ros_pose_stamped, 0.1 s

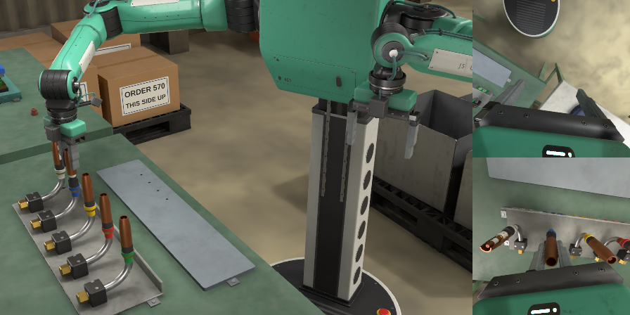R 592 -449 164, 1 0 -100, 13 99 0, 24. L 426 281 331, 0 0 -100, 0 100 0, 110. Base. Camera 1501 606 884, -75 -47 -47, -52 85 -1
right_pose: {position: {x: 0.5920, y: -0.4495, z: 0.1644}, orientation: {x: 0.066, y: 0.998, z: 0.001, w: 0.003}}
right_gripper: {position: 0.0239}
left_pose: {position: {x: 0.4259, y: 0.2809, z: 0.3311}, orientation: {x: 0.001, y: -1.000, z: -0.001, w: 0.001}}
left_gripper: {position: 0.1100}
base: {forward: 0.0000, left: 0.0000, turn_left: 0.000}

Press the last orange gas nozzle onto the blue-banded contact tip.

right_pose: {position: {x: 0.5920, y: -0.4500, z: 0.1585}, orientation: {x: 0.083, y: 0.997, z: 0.001, w: 0.002}}
right_gripper: {position: 0.0000}
left_pose: {position: {x: 0.4257, y: 0.2809, z: 0.3312}, orientation: {x: 0.001, y: -1.000, z: -0.001, w: 0.001}}
base: {forward: 0.0000, left: 0.0001, turn_left: 0.000}
